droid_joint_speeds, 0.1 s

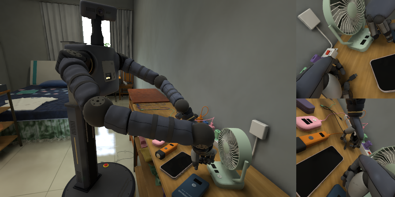R joints 62 34 -63 50 101 -69 -73, 640 -242 33, 0 0 -100, 24 97 0, 0, tips 21 44 80, 17 47 124, 6 43 75, -10 40 66, -21 34 61. L joints 67 5 -90 62 39 -50 64, 647 -75 11, 1 -11 -99, -98 20 -3, 11, tips 17 -28 107, 18 -65 107, 7 -43 74, -10 -41 66, -21 -39 60. Torso joints 679. Base. Camera 593 -755 442, -28 92 -28, 95 30 3

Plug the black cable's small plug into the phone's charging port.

[0.00, -0.01, 0.00, -0.01, 0.00, 0.00, 0.00, 1.00, 0.000, 0.000, 0.000, 0.000, 0.000, 0.000, 0.000, 0.000, 0.000, 0.000, 0.000, 0.000, 0.000, 0.000, 0.000, -0.04, -0.04, -0.03, -0.04, -0.15, -0.10, 0.31, 0.88, 0.000, 0.000, 0.000, 0.000, 0.000, 0.000, 0.000, 0.000, 0.000, 0.000, 0.000, 0.000, 0.000, 0.000, 0.000, 0.001, 0.000, 0.000, 0.00]
